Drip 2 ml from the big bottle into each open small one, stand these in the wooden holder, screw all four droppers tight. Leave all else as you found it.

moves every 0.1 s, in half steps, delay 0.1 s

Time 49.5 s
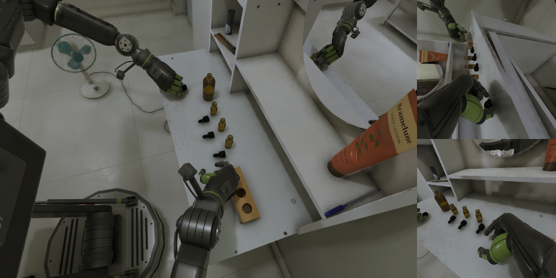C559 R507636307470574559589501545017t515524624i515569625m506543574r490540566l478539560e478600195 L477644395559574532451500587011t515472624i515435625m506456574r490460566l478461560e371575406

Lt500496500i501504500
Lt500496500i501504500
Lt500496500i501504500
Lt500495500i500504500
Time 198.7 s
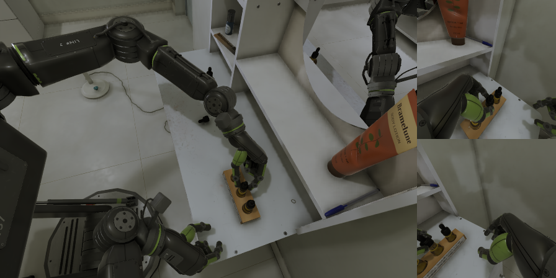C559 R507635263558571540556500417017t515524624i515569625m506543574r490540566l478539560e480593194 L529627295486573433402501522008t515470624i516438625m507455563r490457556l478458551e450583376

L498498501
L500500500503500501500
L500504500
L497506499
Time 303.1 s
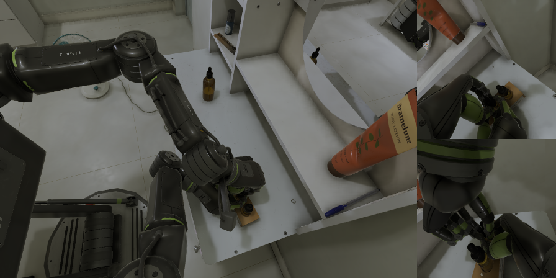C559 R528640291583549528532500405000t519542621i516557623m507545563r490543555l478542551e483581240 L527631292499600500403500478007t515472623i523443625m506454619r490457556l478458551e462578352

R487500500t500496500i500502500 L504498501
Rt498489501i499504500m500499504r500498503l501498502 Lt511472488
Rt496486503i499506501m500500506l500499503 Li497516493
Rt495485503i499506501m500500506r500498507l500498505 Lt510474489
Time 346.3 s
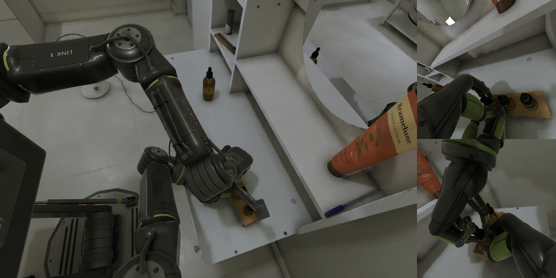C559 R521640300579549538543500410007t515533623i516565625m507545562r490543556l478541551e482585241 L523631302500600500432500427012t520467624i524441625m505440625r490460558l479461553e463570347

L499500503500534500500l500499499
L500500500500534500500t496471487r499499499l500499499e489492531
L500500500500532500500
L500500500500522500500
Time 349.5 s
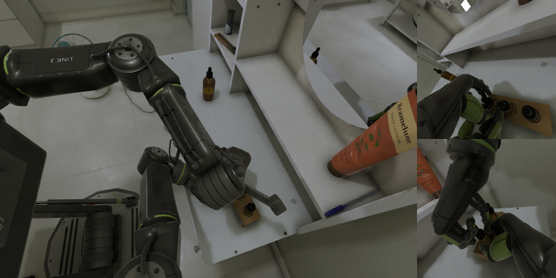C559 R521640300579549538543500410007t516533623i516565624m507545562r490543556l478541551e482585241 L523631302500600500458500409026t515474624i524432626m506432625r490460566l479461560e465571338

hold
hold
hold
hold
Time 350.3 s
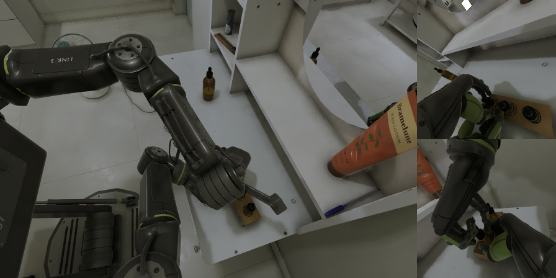C559 R521640300579549538543500410007t516533623i516565624m507545562r490543556l478541551e482585241 L523631302500600500458500409026t515474624i524432626m506432625r490460566l479461560e465571338

hold
hold
L502498499500498500500
Lt500496500i500506500m500505500
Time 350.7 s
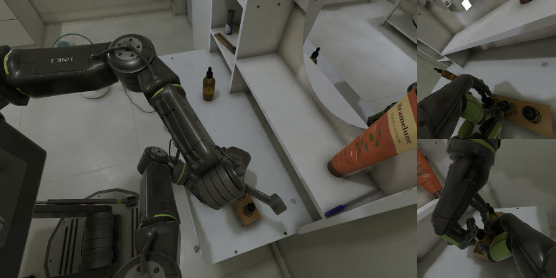C559 R521640300579549538543500410007t516533623i516565624m507545562r490543556l478541551e482585241 L523631302500600500458500409026t515474624i524432626m506432625r490460566l479461560e465571338

L499500498
Lt500496500i500506500m500505500
Lt500496500i500506500m500505500
Lt500501500i500506500m500505500
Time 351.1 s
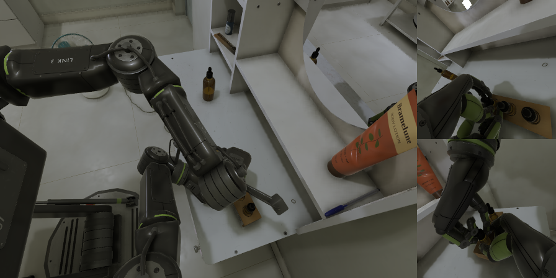C559 R521640300579549538543500410007t516533623i516565624m507545562r490543556l478541551e482585241 L523631302500600500458500409017t515471624i524438626m506438625r490460566l479461560e465571338

Lt500495499i499503499m500502499
Lt501482494i498507496m499506496r500500498l500499498
L499498498t503471489i498512495m499511494r500500497l501500497
L499498498500502500500t503470487i498514494m499513493r500500497l501500497
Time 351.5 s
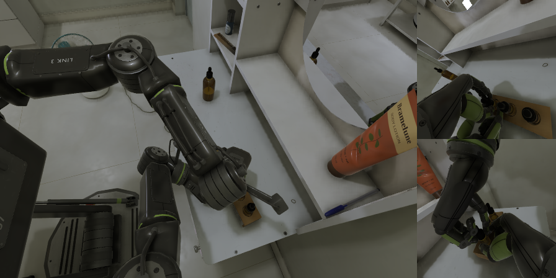C559 R521640300579549538543500410007t516533623i516565624m507545562r490543556l478541551e482585241 L523631302500600500458500409014t515469624i524441625m506440625r490460565l479461558e465572338

L498498501500514500500t503471488i497515494r500500497l501500498
L498498501500526500500m500514493r500500497l500500498
L499498503500532500500m500514494r500500497l500500498
L500498500500534500500r500500497l500500498
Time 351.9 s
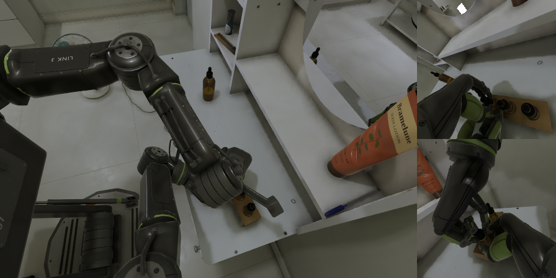C559 R521640300579549538543500410007t516533623i516565624m507545562r490543556l478541551e482585241 L523631302500600500447500415012t517468624i524441625m506440624r490460561l479461555e464571342

L500498500500534500500e493490530
L500498500500534500500t499471488m500512494r500499497l500499498
L500498500500534500500
L500500500500534500500
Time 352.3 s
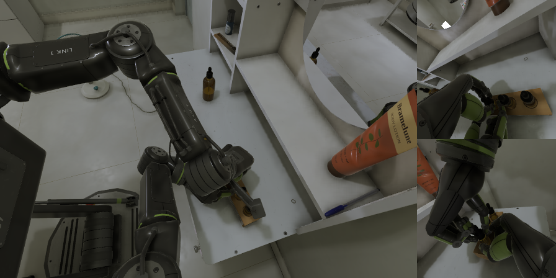C559 R521640300579549537543500410007t516533623i516565624m507545562r490543556l478541551e482585241 L523631302500600500427500432011t520468624i524441625m505442624r490459558l479460553e463569348

L500500500499536498500t495472488m501510495r499499499l500499499
L499498498499534498500
L499498498500520500500t491472488r500499499l500499499e494494515
hold
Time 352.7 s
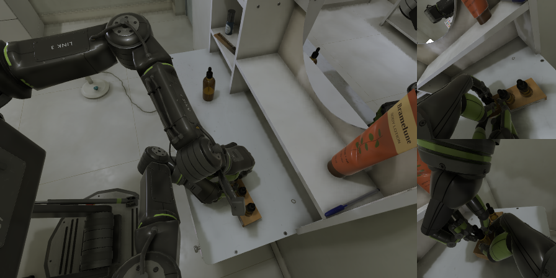C559 R522640300579549537543499410007t516533623i515565624m507545562r490543556l478541551e482585241 L523631302500600501413501451011t523468624i524440625m506443624r490458556l478459551e461568354

hold
Lt489472488i497517494m500508496r499499500
hold
L501500497497512499500
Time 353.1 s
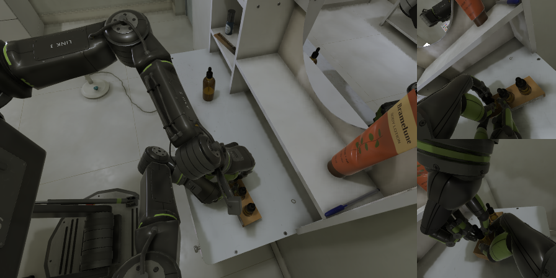C559 R522640300579549537543500410007t516533623i515565624m507545562r490543556l478541551e482585241 L523631302500600501412500452011t522468624i524439626m506443624r490458556l478458551e461568354

L501500497498532501500t489472488i498518493
L501500497500536500500
Rt499539479 Lt487472487
hold
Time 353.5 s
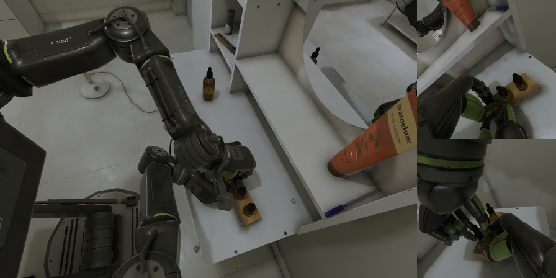C559 R522640300579549537542499409007t516533623i515565624m507545562r490543556l478541551e482585241 L523631302500600501405500468011t521468624i525439626m505444624r489457556l478458551e459568358

hold
Lt492474489i496515494m500506497
R496500499 Lt494488497i498507498m500503499
Lt500501500i500499500m500499500
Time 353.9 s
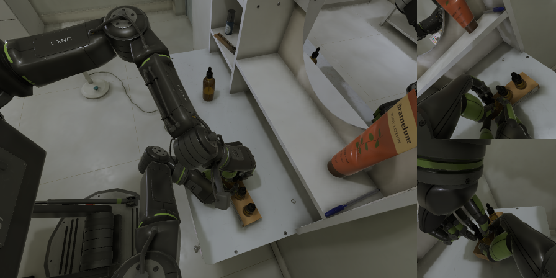C559 R522640300579549537542499409007t516532623i515565624m507545562r490543556l478541551e482585241 L523631302500600501405500469011t521468624i525439626m505444624r489457556l478458551e459568358

R496498499t499531486i507463481 Lt500503500i501498500m500497500
R496496499t499511497i502486496 L499498498t499504500i501495500m500495500
R497496497500498500500t501499500i500501500 L497490499500498500500t496507500i500492500m501490501r500502502l500501501
R497496499t501497500i500504500 L495462497500484500500t494507500i499494500m501489501r500501504l501502505
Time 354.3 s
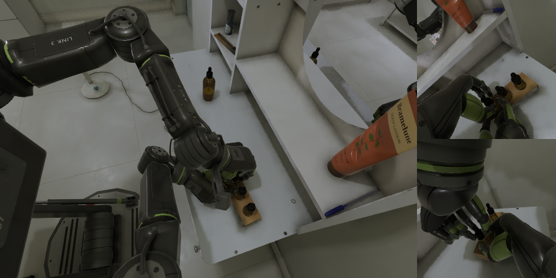C559 R521639300579549537543500410009t515531624i515565624m507545562r490543556l478541551e482585241 L523631302500600500405500469020t522472624i526435626m505439624r489457556l478458551e459568358

R497496499 L490430495500470500500t495504500i498497500m501494501r501503505l500501504e504462475
R495494497 L487406494500458500500t497499500r500501506l500501503e503446465
R492494494 L487398494500454500500l500500502e503446459
R477494487e502488499 L490414495500460500500r500499503e502456461
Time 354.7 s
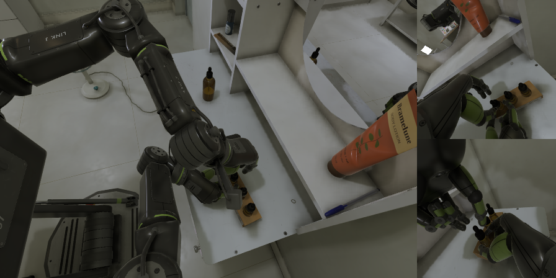C559 R521639300578549538543499410013t516529623i515568624m507545562r490543556l478541551e483584241 L522618301500600500413500451031t516477624i524431626m506431625r490460562l478460555e460561354

R459492480t500496500i500499500m500499504r500499502l500499502e502478499 L492438496500472500500r500500502l501500502
R452484478500494500500t499496501i500499501m500498507r500498506l501498505e502466499 L493466498501484502500r500500502
R455472479500490500500t499490501i500507501m500499509r500499504l500499504e502450493 Ll500500502e501496491
R468464481500488500500t499485501i499514501r500497504e502450489 Lt499500500l500500502
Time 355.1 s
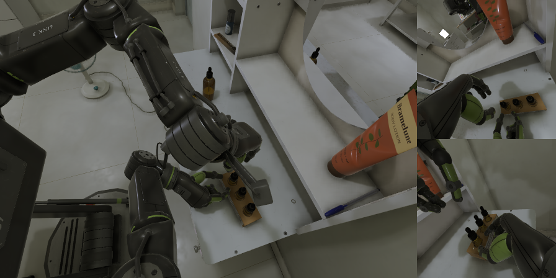C559 R514637297578549539545500411015t516526624i515568625m507543566r490542559l478540553e483580240 L520604301500600499426500433029t516475624i524431626m506431625r490460565l479460558e460554348

R483462489500486500500i500512500m500501504r500498504l500500502e504458475
R492474496500490500500t500493500i500507500
Rm500500502
Rr500501502l500500502
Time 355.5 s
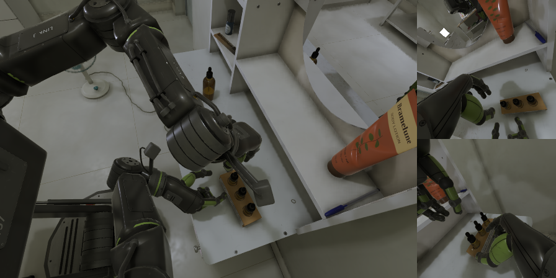C559 R509631294574549546553500415036t515512625i515581625m507544573r490539564l478540557e484571237 L520604301500600500426499432029t515475624i524431626m506431625r490460566l478461560e460554348

hold
hold
Rl501500501
hold
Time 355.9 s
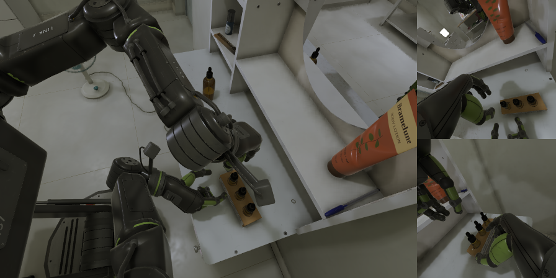C559 R509630295574549546553500415037t515511625i515582625m507543574r490540566l478540559e484571237 L520604301500600500426500432029t515475624i524431626m506431625r490460566l478461560e460554348

hold
hold
hold
hold
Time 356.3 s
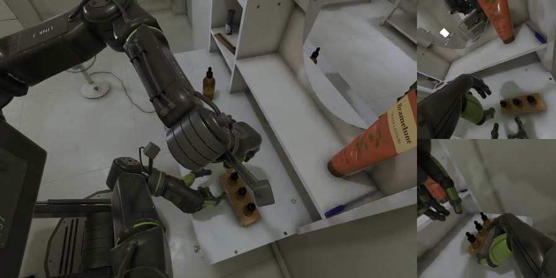C559 R509630295574549546553500415037t515511625i515582625m507543574r490540566l479540559e484571237 L520604301500600500426500432029t515475624i524431626m506431625r490460566l478461560e460554348

hold
hold
hold
hold
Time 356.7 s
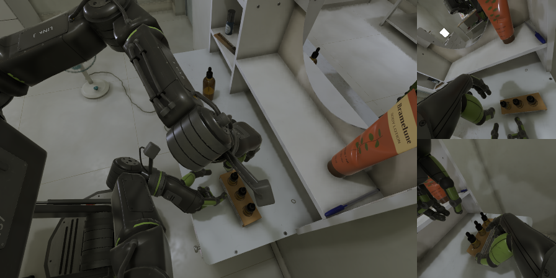C559 R509630295574549546553500415037t515511625i515582625m507543574r490540566l479540559e484571237 L520604301500600500426500432029t515475624i524431626m506431625r490460566l478461560e460554348

hold
B500504503
B500515511
B499529522
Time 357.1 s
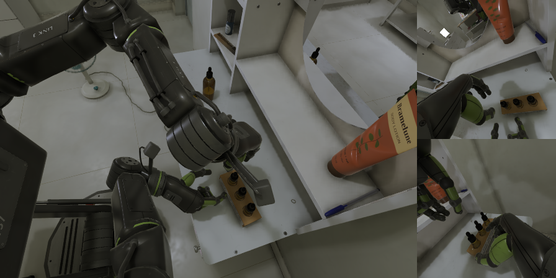C559 R509630295574549547553500415037t515511625i515582625m507543574r490540566l479540559e484571238 L520604301500600500427500432029t515475624i524431626m506431625r490460566l478461560e459554349

L496498512499500498500 B498542532
B497551539
B497554541
B497550538
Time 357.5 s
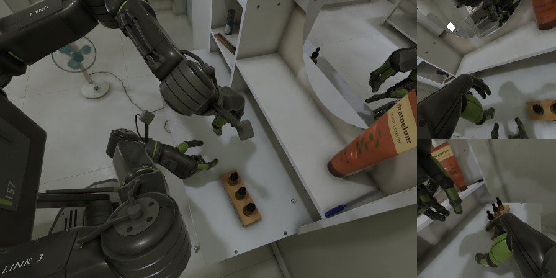C559 R502630323569549553561500421037t515511625i515582625m507543574r490540566l479540559e482571264 L513604330500600500433500426029t515475624i524431626m506431625r490460566l478461560e448554372

B498541532
B499528522
B499514511
hold
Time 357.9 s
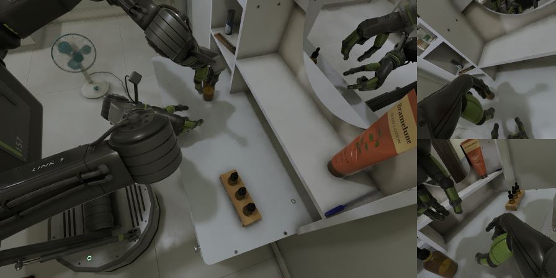C559 R491630353564549559568499427037t515511625i515582625m507543574r490540566l479540559e478571291 L501604362501600500441500419029t515475624i524431626m506431625r490460566l478461560e433554395

L502498493
hold
hold
hold
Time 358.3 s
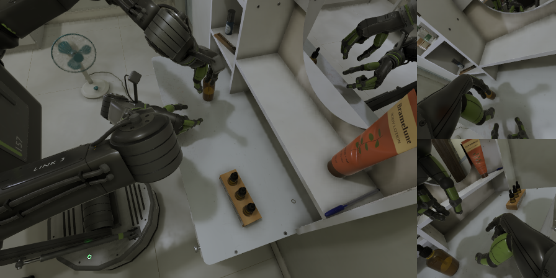C559 R492630352564549560568500427037t515511625i515582625m507543574r490540566l479540559e478571291 L502604360500600500441500419029t515475624i524431626m506431625r490460566l478461560e433554395

hold
hold
hold
hold
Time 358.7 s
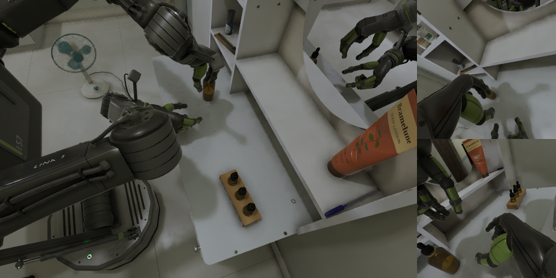C559 R491630353564549560569500427037t515511625i515582625m507543574r490540566l479540559e478571291 L501604361500600500441500419029t515475624i524431626m506431625r490460566l478461560e433554396

hold
hold
hold
hold
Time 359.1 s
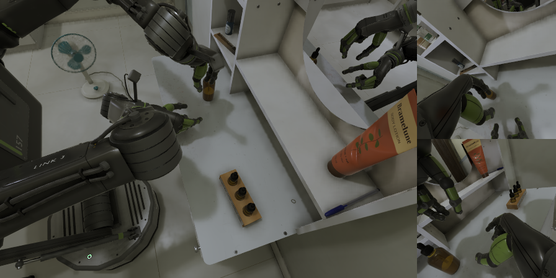C559 R492630353564549560569500427037t515511625i515582625m507543574r490540566l479540559e478571291 L502604361500600500441500419029t515475624i524431626m506431625r490460566l478461560e433554396

hold
hold
hold
R503496516 L501500516500496500500
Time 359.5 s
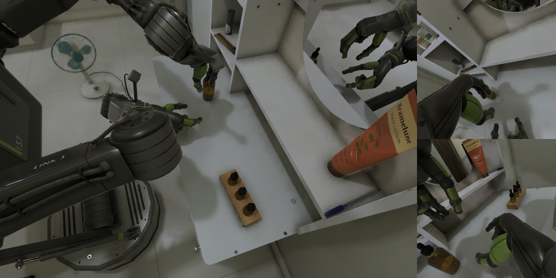C559 R492630353564549560569500427037t515511625i515582625m507543574r490540566l479540559e478571291 L502604361500600500441500419029t515475624i524431626m506431625r490460566l478461560e433554396

R508496535500498500500 L504502537500490500500
R512496555500496500500e492508520 L508506561500486500500
R515494569500494500500e491528522 L511508575500482500500
R519492574502494499500e494544519 L512508580500480500500
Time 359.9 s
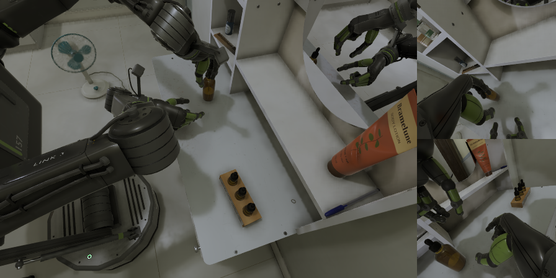C559 R494630362562549561570500428037t515511625i515582625m507543574r490540566l479540559e476574296 L503605371500600500448500415029t515475624i524431626m506431625r490460566l478461560e431556400

R518492572502494499500e491546518 L511506576500480500500e496504514
R515492556e491540516 L509504563499484498500e493506517
R509496539500496500500e492534509 L506502542499490498500
R505494520 L503498522502494499500
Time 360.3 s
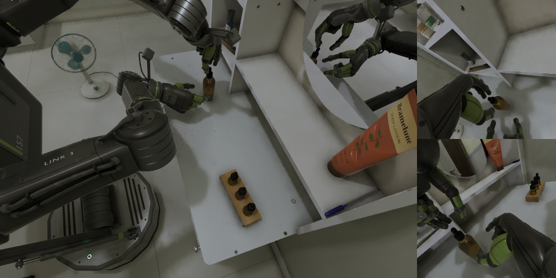C559 R498629376560549563572500431037t515511625i515582625m507543574r490540566l479540559e474582299 L506607386500600499459499409029t515475624i524431626m506431625r490460566l478461560e429557404

L499498504
hold
hold
hold
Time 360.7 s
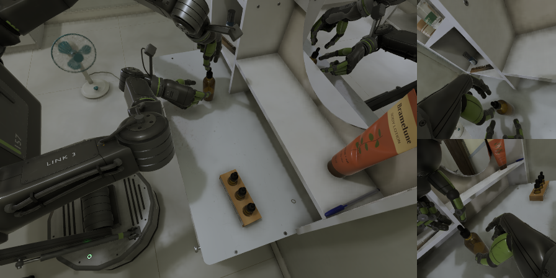C559 R498629378560549563573500431037t515511625i515582625m507543574r490540566l479540559e474583300 L506607388500600500461500408029t515475624i524431626m506431625r490460566l478461560e429557404

hold
hold
hold
hold
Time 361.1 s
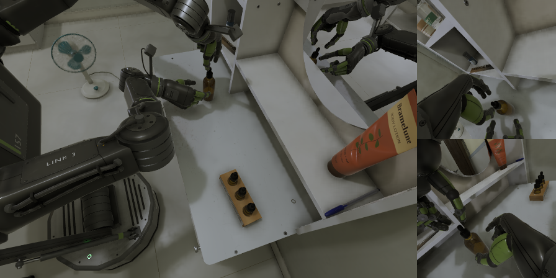C559 R499629378560549564573500431037t515511625i515582625m507543574r490540566l479540559e474583300 L506607388500600500461500408029t515475624i524431626m506431625r490460566l478461560e429557404

hold
hold
hold
hold
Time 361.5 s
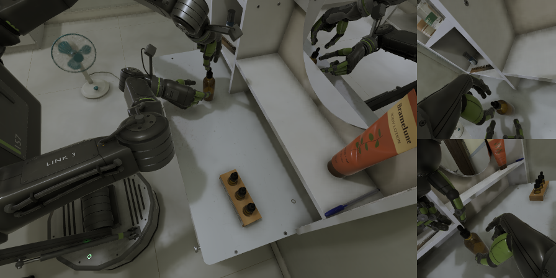C559 R498629378560549564573500431037t515511625i515582625m507543574r490540566l479540559e474583300 L506607388500600500461500408029t515475624i524431626m506431625r490460566l478461560e429557404

hold
hold
hold
hold
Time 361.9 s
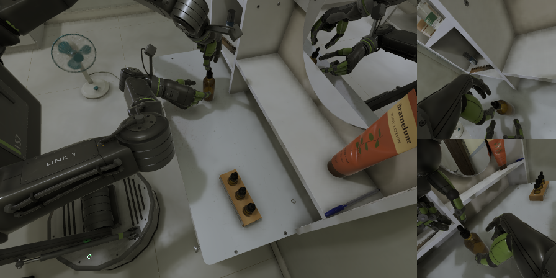C559 R499629378560549564573500431037t515511625i515582625m507543574r490540566l479540559e474583299 L506607388500600500461500408029t515475624i524431626m506431625r490460566l478461560e429557404

hold
hold
hold
hold
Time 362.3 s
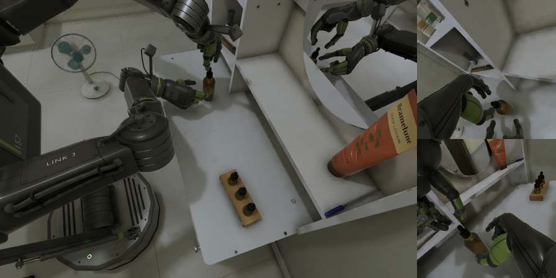C559 R499629378560549564573500431037t515511625i515582625m507543574r490540566l479540559e474583299 L506607388500600500461500408029t515475624i524431626m506431625r490460566l478461560e429557404

hold
hold
hold
hold
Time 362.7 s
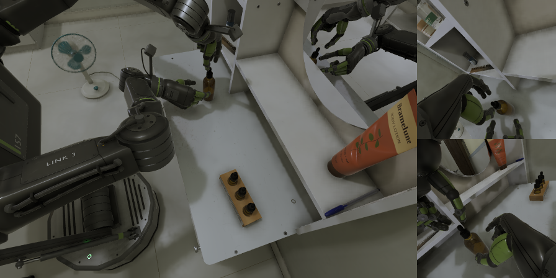C559 R499629378560549564573500431037t515511625i515582625m507543574r490540566l479540559e474583300 L506607388500600500461500408029t515475624i524431626m506431625r490460566l478461560e429557404

hold
hold
hold
hold
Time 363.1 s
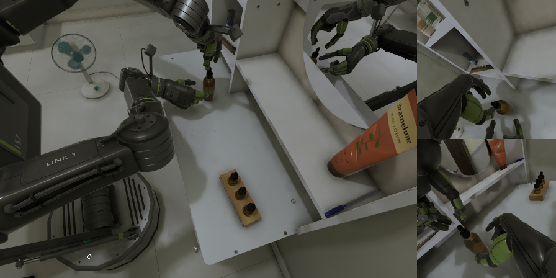C559 R499629378560549564573500431037t515511625i515582625m507543574r490540566l479540559e474583300 L506607388500600500461500408029t515475624i524431626m506431625r490460566l478461560e429557404

hold
hold
hold
hold
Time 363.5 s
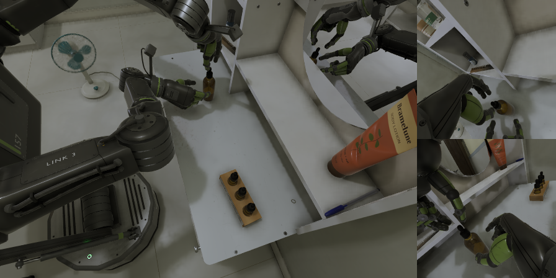C559 R498629378560549564573500431037t515511625i515582625m507543574r490540566l479540559e474583300 L506607388500600500461500408029t515475624i524431626m506431625r490460566l478461560e429557404

hold
hold
hold
hold
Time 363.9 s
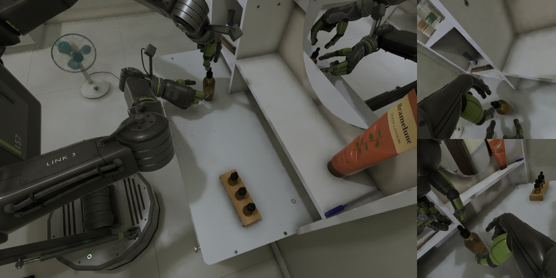C559 R498629378560549564573500431037t515511625i515582625m507543574r490540566l479540559e474583300 L506607388500600500461500408029t515475624i524431626m506431625r490460566l478461560e429557404

hold
hold
hold
R504498505e497510505 L499502496
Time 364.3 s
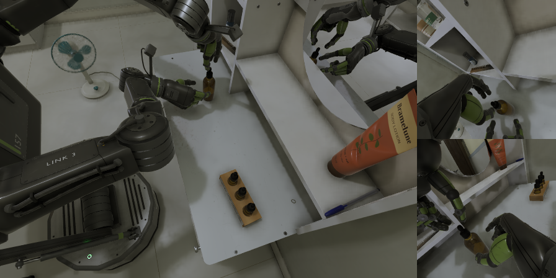C559 R499629378560549564573500431037t515511625i515582625m507543574r490540566l479540559e474583300 L506607388500600500461500408029t515475624i524431626m506431625r490460566l478461560e429557404

R510500511e498518501 L499508496
R515500520e495526504 L497514497
R521498525e492528507 L497516497
R520502523e491530505 L497522499
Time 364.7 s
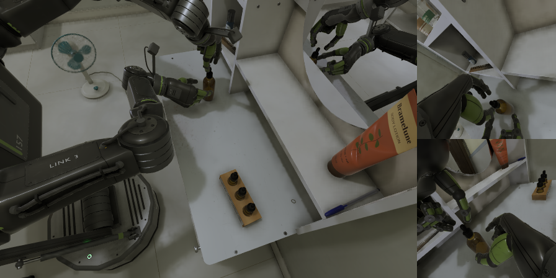C559 R501629382560549563573500431037t515511625i515582625m507543574r490540566l479540559e473588301 L506610388500600500461500408029t515475624i524431626m506431625r490460566l478461560e430559404

R517500520e491528505 L499522498
R513502513e493520504 L499524496
R506502506t500505500i500495500e496516499 L496522495
Re497508503 L497518497
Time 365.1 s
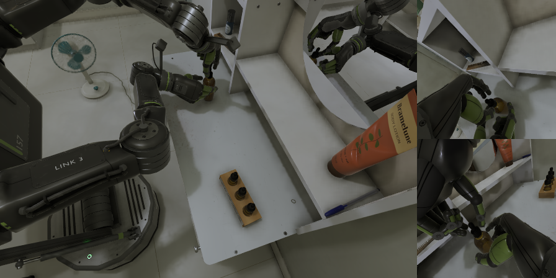C559 R505630386560549563573500431036t515511625i515582625m507543574r490540566l479540559e471593302 L506616388500600500461500408029t515475624i524431626m506431625r490460566l478461560e430562404

Ri500495500 L499512498
R499500498t500504500i500495500 L499506498
R499502498501498497500t500504500i500495500
R497504499t500504500i500495500
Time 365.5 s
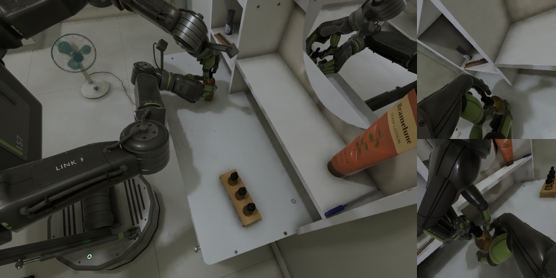C559 R505631386560549564573500432027t515517625i515575626m507543574r490540566l479540559e471593302 L506618388500600500461500408029t515475624i524431626m506431625r490460566l478461560e430563404

R497504497t500500499i500498500
Rt501518496i502481495m500500498r500500499l500500499
Rt503536488i505464486m500500497r500500497l500500497
Rt505548479i508454477m500500497
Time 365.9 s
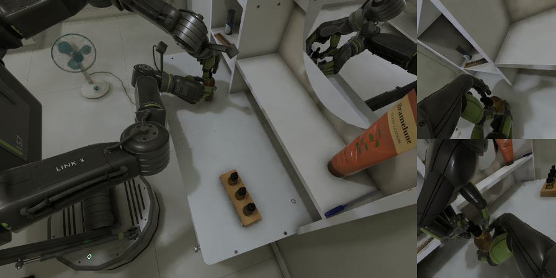C559 R505631386560548564573499432024t516519624i515572625m507543573r490540565l479540559e471593302 L506618388500600500461500408029t515475624i524431626m506431625r490460566l478461560e430563404

Ri507456478m500500497r500500497l501500498
Rt504547479i507455477m500500497r500500497l501501498
R499498498t504545480i508453477m500500497l501501498
Rm500500497r500500497l500500498
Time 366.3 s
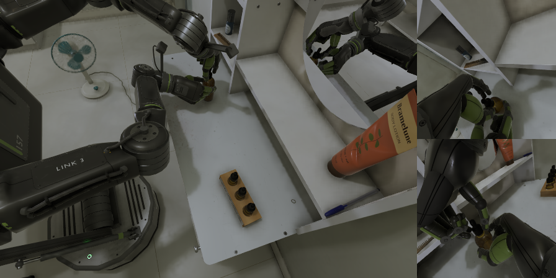C559 R505631386560548564573500432021t516522623i515574625m507543570r490540562l479540556e471593302 L506618388500600500461500408029t515475624i524431626m506431625r490460566l478461560e430563404

Rm500500497l500500498
Rm500500497r500501497l500500498
hold
Rm500501498l500501498
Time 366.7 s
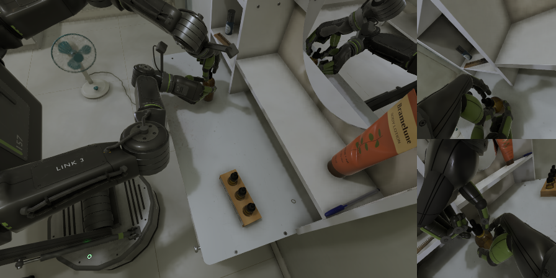C559 R505631386560548564573500432021t516523623i515574625m507544565r490541558l479540553e471593302 L506618388500600500461500408029t515475624i524431626m506431625r490460566l478461560e430563404

Rm500501498r499501498 Li500503499m500501500
Lt500496500i500507499m500505500
Li500506500
Rr500502499 Lt500496500i500504500m500505500
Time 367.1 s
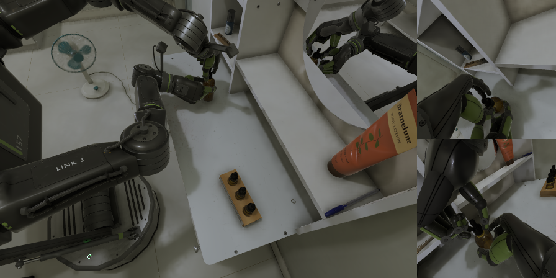C559 R505631386560548564573500432022t516523623i515574625m507545563r490542556l478541551e471593302 L506618388500600500461500408023t515473624i524436625m506434625r490460566l478461560e430563404

Lt500496500i500504500m500505500
Lt500501500i500505500m500505500
Lm500505500
Lt500498500i499500500m500501500
